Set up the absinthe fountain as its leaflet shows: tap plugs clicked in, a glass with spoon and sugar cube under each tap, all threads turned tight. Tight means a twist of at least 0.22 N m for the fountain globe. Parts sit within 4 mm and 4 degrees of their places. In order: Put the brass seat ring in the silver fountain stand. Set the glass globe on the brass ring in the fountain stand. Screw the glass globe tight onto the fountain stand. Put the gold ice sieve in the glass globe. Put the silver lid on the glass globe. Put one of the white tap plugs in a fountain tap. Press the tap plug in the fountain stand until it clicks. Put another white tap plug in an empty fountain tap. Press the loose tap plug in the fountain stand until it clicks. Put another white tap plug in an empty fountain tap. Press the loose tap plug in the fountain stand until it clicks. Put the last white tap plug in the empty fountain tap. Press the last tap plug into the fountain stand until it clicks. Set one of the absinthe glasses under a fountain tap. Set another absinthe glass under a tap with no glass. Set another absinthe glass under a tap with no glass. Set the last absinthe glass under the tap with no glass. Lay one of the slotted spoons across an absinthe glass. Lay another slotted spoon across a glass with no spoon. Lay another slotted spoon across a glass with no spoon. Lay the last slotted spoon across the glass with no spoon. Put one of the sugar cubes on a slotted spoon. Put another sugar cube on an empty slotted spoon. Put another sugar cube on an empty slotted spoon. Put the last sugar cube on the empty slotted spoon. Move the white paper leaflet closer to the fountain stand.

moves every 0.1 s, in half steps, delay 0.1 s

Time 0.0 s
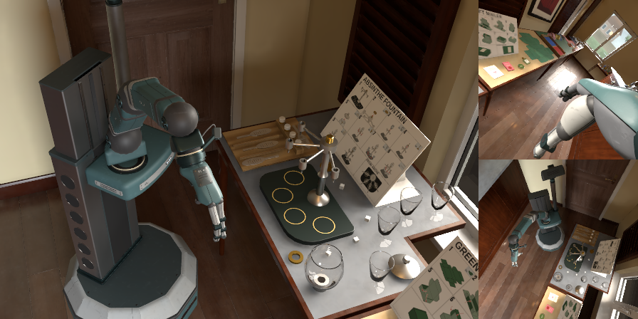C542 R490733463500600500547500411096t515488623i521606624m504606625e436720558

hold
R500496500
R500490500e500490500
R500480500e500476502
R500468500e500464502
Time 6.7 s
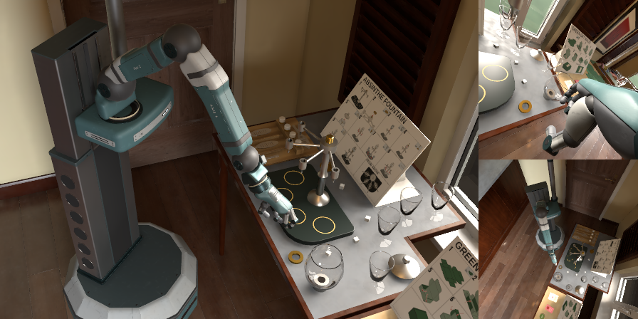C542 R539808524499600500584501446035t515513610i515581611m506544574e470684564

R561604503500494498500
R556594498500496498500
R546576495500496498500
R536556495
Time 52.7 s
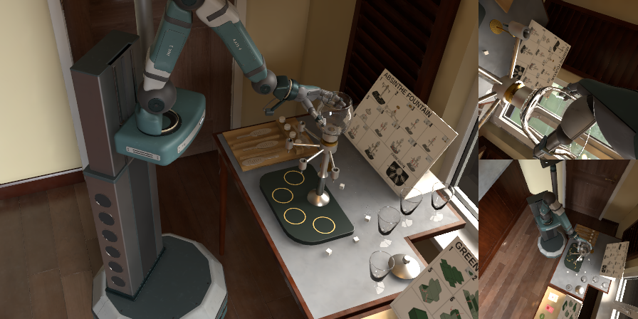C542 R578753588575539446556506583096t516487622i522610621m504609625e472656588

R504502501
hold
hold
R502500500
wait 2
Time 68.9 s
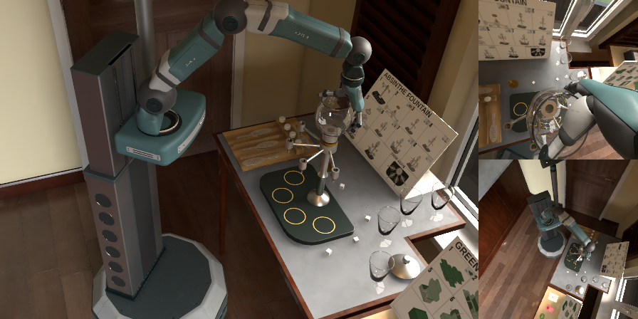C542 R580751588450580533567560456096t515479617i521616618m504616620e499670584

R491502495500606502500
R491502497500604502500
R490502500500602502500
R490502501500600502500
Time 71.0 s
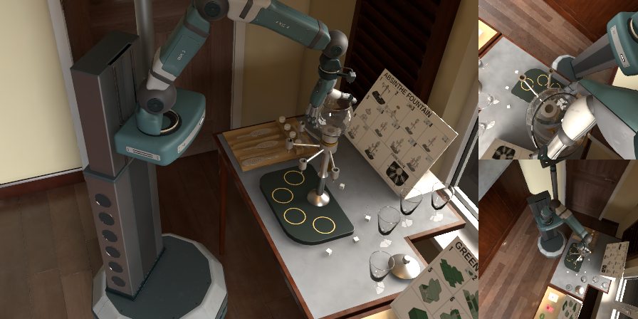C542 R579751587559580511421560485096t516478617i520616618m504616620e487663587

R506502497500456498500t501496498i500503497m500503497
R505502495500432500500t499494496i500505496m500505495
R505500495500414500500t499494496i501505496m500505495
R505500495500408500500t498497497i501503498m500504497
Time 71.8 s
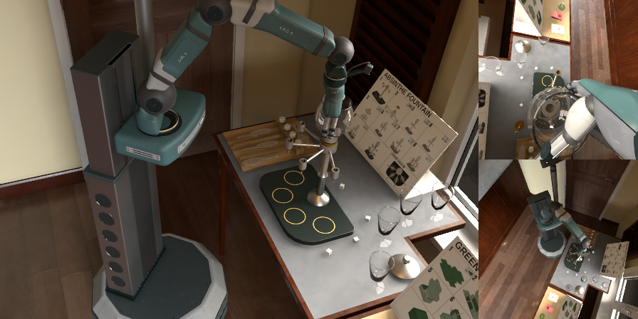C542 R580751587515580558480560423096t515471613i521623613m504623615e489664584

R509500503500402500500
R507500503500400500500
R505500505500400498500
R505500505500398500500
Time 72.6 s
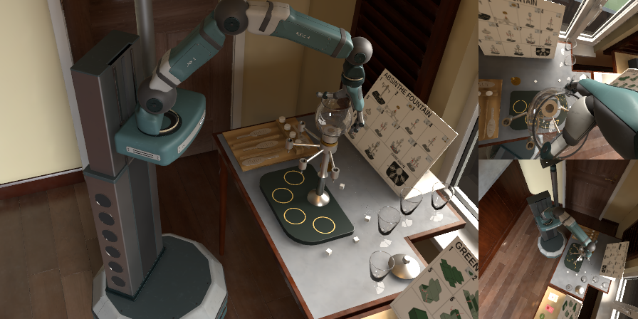C542 R580751588442580516577560478096t515471613i521622614m504623615e500671584

R497500509500394500500
R495500507500394500500
R495500505500394500500
R495498505500394500500
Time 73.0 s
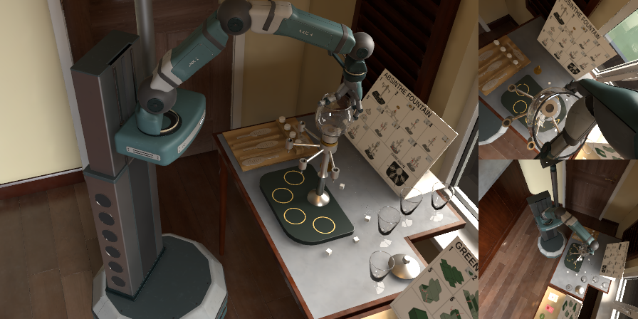C542 R579752588448580469569560541096t515471613i521622614m504623615e502673587

R493498505500394500500
R490500503500394500500
R490500500500394500500
R491500497500396500500
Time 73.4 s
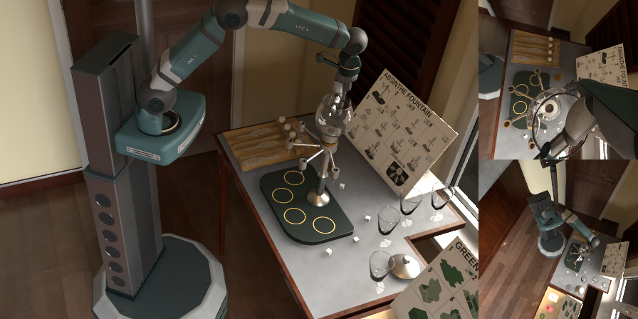C542 R579751588487580441518560578096t515471613i521622614m504623615e499671589

R493500497500398500500
R493500497500398502500
R493500495500398502500
R495500495500402500500
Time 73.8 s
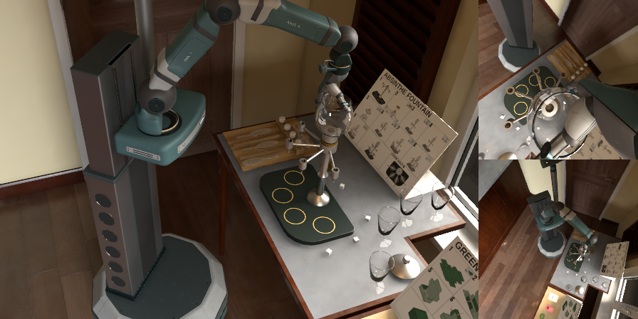C542 R580751587532580449457560568096t515471613i521622614m504623615e494667590

R497500492500402500500
R497500492500404500500
R499498494500412500500
R499500496500444500500
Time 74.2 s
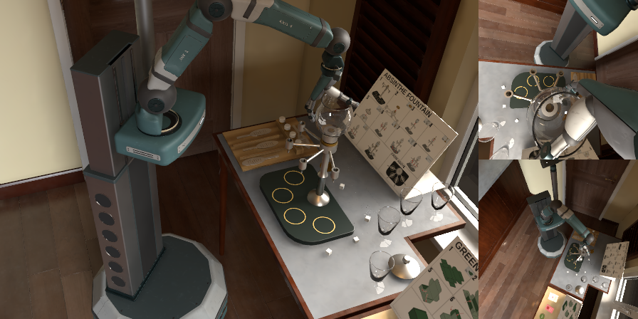C542 R580751587558580484423560522096t515471613i521622614m504623615e489664588

R500500498
hold
hold
Rt500502502i500495504m500495504
R500500500500502500500
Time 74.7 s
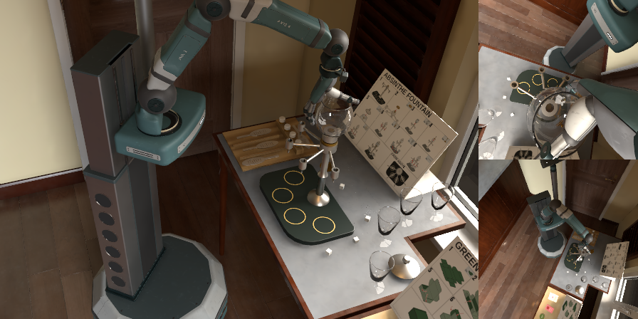C542 R580751587560580493421560509096t515471613i521622614m504623615e488663588

R500500500500504500500t500502502i500495504m500495504
R500500500500508500500t500502501i500494504m500499500
R500500502500516500500t500503501i500499500
R502500502500526500500t500503501m500500499
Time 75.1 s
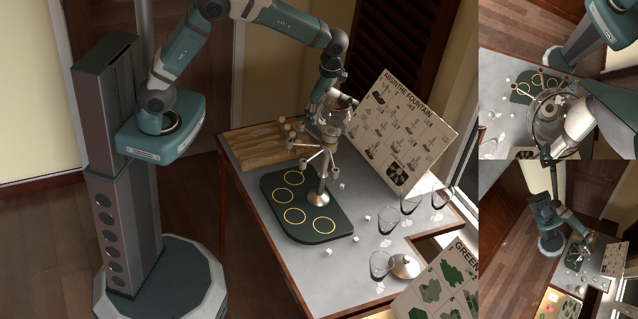C542 R580751587560580491421560512096t515474615i521618618m504619618e488663588

R503500504500544500500t500503502i500498501
R503500506500564500500t500504502i499491504m500497501
R503500506500584500500t500510504i499486506m500494502
R505502505500596500500t501515505i499483506m500492502
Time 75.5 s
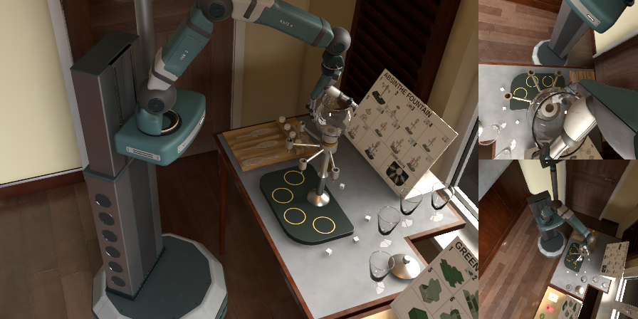C542 R580751587553580472429560537096t515477617i522617618m504619617e490664589

R509502505500602498500i499485505m500493502
R509502503500604498500t501515505i499485505m500493502
R510502500500604500500
R510502500500606500500
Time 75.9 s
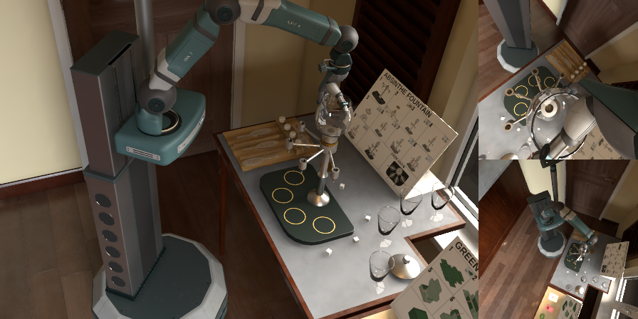C542 R579751588520580443473560575096t515478617i522615619m504617618e495668590

R510502499500608498500
R507502495500610498500
R507502495500610500500
R507502493500610500500
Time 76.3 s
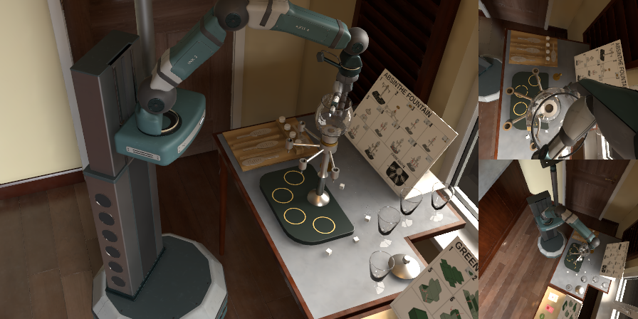C542 R580751588472580447537560571096t515479617i522615619m504617618e500672589

R505502491500610500500
R503502491500610500500
R500502490500610500500
R499502490500610500500
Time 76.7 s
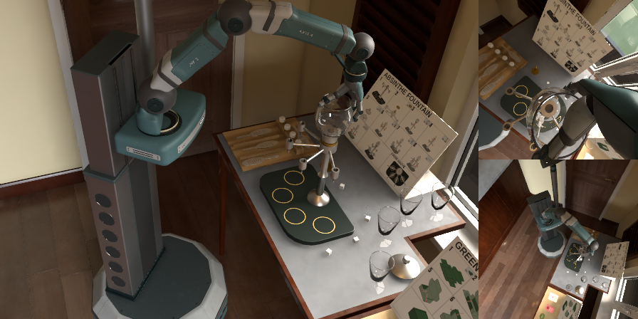C542 R580751588442580485578560520096t515479617i522615619m504617618e502673586

R497502490500610502500
R495502493500610502500
R495502493500608500500t501513504i499484505m500493502
R493502495500606500500
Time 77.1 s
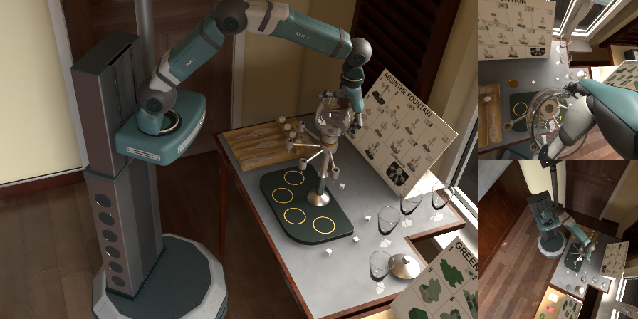C542 R580752588450580533567560456096t515479617i522615619m504617618e499670584

R491502497500604502500
R491502497500604502500
R492502499500602502500
R492502501500600502500
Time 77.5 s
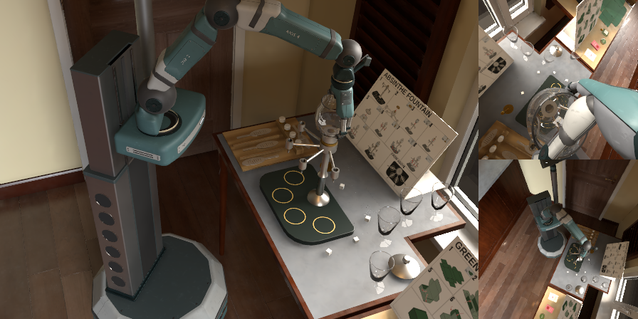C542 R580752587489580559515560421096t515479617i521615619m504617618e493666583

R492502503500600500500
R493502505500600500500
R493502507500598500500
R495502507500598500500t500512504i499483506
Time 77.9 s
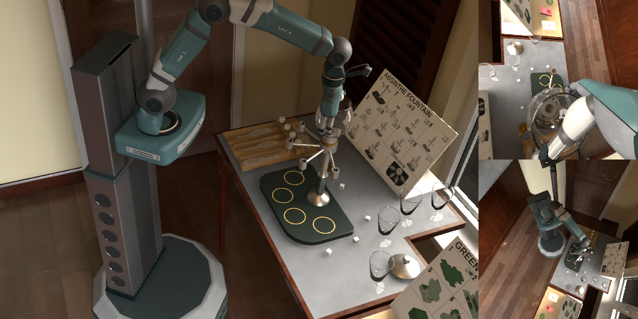C542 R580752587533580550457560433096t515479617i521616618m504617618e488663585

R497502509500598500500
R499502508500590500500
R501502506500556498500
hold
